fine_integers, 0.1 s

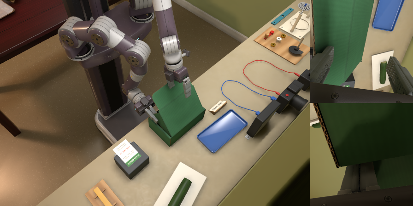R 491 -99 956, 99 -6 -9, 6 100 5, 6. L 515 10 1117, 30 0 -95, 95 -2 30, 93. Base. Camera 935 -500 1985, -42 37 -83, 67 74 -1
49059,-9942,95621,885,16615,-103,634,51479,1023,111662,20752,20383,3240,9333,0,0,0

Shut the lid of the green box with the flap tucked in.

49123,-9922,95677,899,16621,-110,383,50386,1019,109487,21139,20761,2574,9400,1,1,0
